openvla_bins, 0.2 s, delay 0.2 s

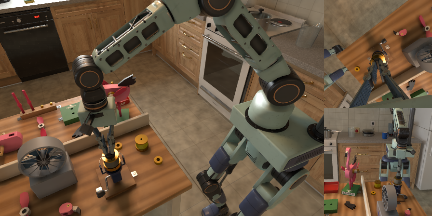R -175 128 704, 2 76 64, -99 11 -11, 9. Base. Camera 761, -1 -76 -65

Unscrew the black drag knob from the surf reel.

129 128 128 127 65 76 0 128 128 128
